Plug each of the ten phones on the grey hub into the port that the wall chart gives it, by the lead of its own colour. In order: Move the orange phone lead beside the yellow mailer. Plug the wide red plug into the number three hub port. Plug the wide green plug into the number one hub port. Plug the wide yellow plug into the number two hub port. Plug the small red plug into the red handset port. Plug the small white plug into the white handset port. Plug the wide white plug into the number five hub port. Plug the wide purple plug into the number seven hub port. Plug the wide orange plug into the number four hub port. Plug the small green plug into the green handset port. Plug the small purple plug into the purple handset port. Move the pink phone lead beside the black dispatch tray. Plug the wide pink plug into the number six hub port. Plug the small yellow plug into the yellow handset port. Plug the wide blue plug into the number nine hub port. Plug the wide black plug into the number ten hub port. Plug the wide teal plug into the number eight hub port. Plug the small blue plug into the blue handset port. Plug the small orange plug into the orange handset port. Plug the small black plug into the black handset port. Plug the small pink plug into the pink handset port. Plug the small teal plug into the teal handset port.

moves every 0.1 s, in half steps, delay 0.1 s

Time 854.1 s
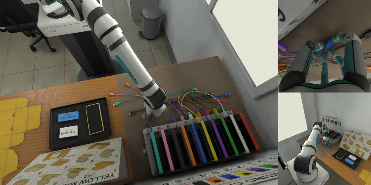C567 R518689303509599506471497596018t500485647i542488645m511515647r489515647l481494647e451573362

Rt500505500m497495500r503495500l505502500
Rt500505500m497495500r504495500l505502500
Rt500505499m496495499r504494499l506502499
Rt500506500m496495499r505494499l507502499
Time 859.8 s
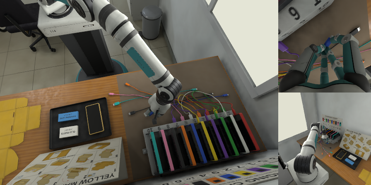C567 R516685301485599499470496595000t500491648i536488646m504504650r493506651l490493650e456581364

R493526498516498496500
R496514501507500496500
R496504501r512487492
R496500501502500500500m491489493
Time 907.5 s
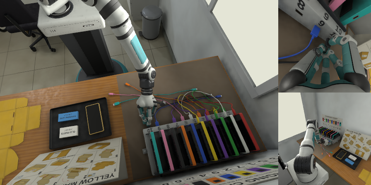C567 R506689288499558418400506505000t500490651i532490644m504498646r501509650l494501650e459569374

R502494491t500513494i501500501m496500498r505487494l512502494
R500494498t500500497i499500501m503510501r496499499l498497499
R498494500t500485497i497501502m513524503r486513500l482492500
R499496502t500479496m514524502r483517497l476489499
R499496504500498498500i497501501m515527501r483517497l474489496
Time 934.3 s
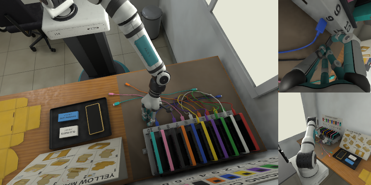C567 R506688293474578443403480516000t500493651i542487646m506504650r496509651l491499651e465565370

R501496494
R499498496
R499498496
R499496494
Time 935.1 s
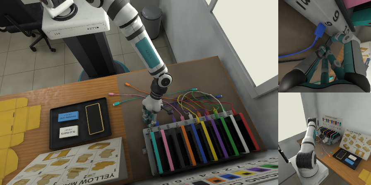C567 R507688291474578443404479516000t500493650i541487646m505504650r496509652l491499651e465567369

Rl521505489
Rr511481489
R499498496501500496500
R499498494502500491500
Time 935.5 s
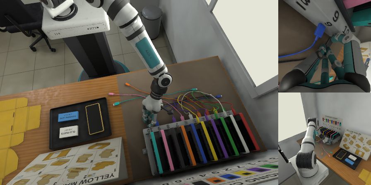C567 R507688291475578443403480516000t500493650i540488646m505505651r496510652l491500651e465566369

R497496495504500491500
R497496495504500491500
hold
hold
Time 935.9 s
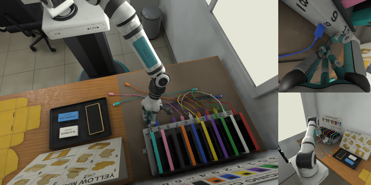C567 R507688291479580443402485515000t500493650i540488646m506505651r496509652l492500651e464564369

hold
R499498494500502502500
R498498492499504506500
R500498492500504508500
R500498492500502508500
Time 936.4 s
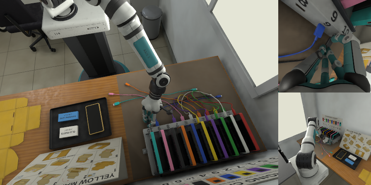C567 R507688291476578443403482517000t500494650i540488647m506505651r496509652l492500651e465566369

R500498492501502506500
R500496490505502503500
R499494488507500502500
R499494486507500502500
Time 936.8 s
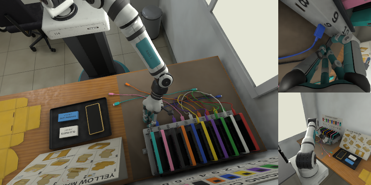C567 R507688291473578444404479517000t500494650i540489647m506505651r496510652l492500651e465567369

Rl521504489
hold
hold
R500498490t500519490i489502496m485483488r513478487l524505487
R498498492504500499500t500521489i486503494m483480485r515475484l527506484
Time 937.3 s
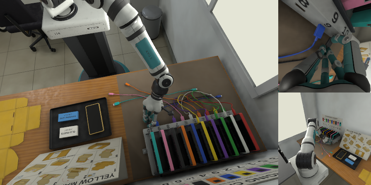C567 R507688291472578444404478517000t500494650i539489647m506505651r496510652l492500651e465567369

R498496492500500492500t500522488i485503494m483479484l528506484
R498496492494498485500r515475484
R497494495493498481500
R497492495493498481500
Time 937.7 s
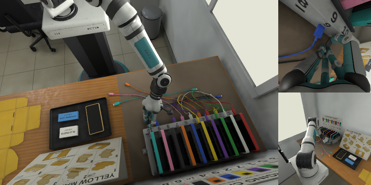C567 R507688291477578442403484516000t500494650i539489647m506504650r497509651l492500651e464565369

R497490497491498482500
R500490498489498480500
R500490500489498480500
R500496498489498480500i497501499
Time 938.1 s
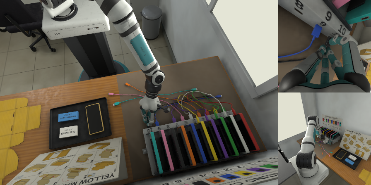C567 R507687290490576436401500515000t500494650i527491642m506504650r497509651l492500651e462560369

R500494498489498480500
R498494499489496480500m482479484
R498494499489496480500
R498496499489498482500
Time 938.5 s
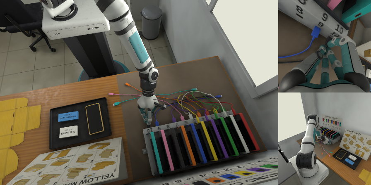C567 R507687290502572431402515513000t500493650i525492641m506504650r497509651l492500651e460557369

R500496498493498487500
hold
R500494498500500498500
hold
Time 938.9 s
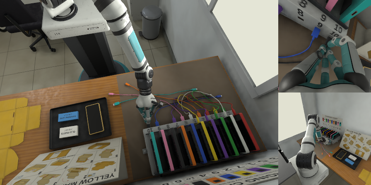C567 R507687290508569428403522511000t500493650i525492641m506504650r497509651l492500651e460557369

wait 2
R499494496t500524486i498501499m480478482r516473481l530507481
R500494492
R500494490t500525486i497501499m480477481
R500494490l530507481
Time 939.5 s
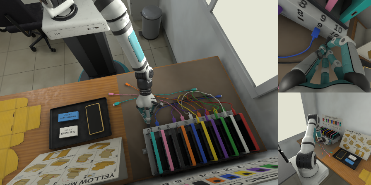C567 R508687290508569428403522511000t500493650i524492641m506503650r498509651l493500651e460557369

R501494487i499500500r516472481
R501494485
hold
hold
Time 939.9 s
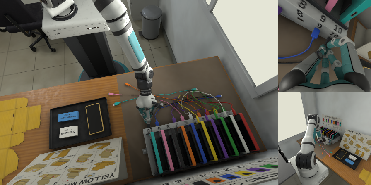C567 R508687290508570429403522511000t500493650i523493640m506503650r498509651l493500651e460557369

hold
R501494487
R501494485
R500494484
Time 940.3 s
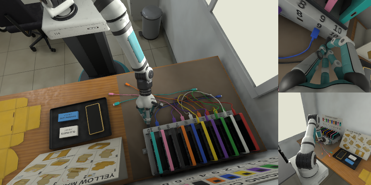C567 R507687290508569428403522511000t500493650i523493641m506503650r498509651l493500651e460557369

R499498488
R500494490
hold
hold
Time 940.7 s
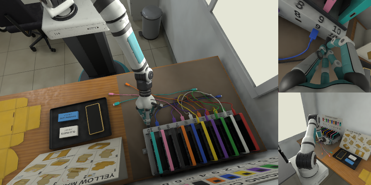C567 R507687289508570429403522511000t500493650i523493641m506503650r498509651l493500651e459557368

R501496487
hold
R501494487
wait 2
R500496492493494498500t500521489i500500501m482480484r514475484l527506484
R497498497487490497500t500505495i501500503m493494493r504489493l510500493
R496498499485488498500t500488498i502499505m506512498r491507498l489494498
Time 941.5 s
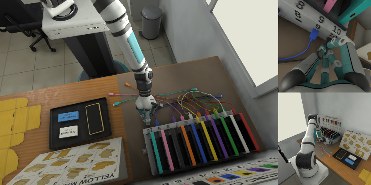C567 R507687289509568428403523509000t500493650i523493641m506504650r498509651l492500651e459558368

R497498503487486497500t500481496i502499505m506514496r490509495l487493496
R497496505491490498500t500480496m513523498r485516497l477490497
R499494506m509516498r489513496l485494497
R500492508t500496499m505507500r492508498l492497499
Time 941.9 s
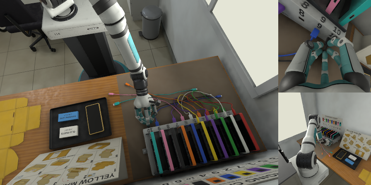C567 R507687289516561423403524499031t500475646i525492646m513518647r487518647l479493647e459558368

R499492506r499501499
R499492504t500502501r501499501l498500501
R499490504l499500501
R497488505r501499501l500501501
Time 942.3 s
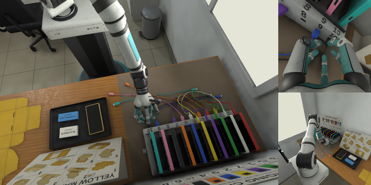C567 R507686290516561423403524499038t500474646i525492647m516522646r484522646l474491646e459557369

R497486503
R497478503
R497472503l501500500
R499468502
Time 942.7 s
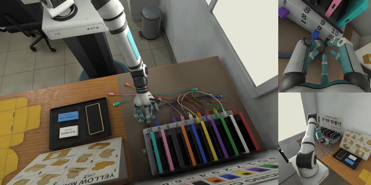C567 R507682290516561423403524499037t500474647i525492647m516522646r484522647l474492647e458553370

R499468502
R497466505
R497468505
R499478502
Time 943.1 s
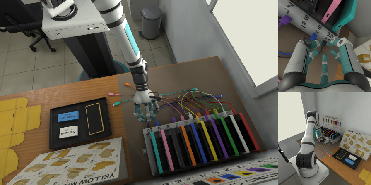C567 R507675291517561423403524498037t500474647i525492647m516522646r484522647l475492647e456548372

hold
hold
hold
hold
R491490513504510499500t500496500i503499500m501502500r498502500l497499500
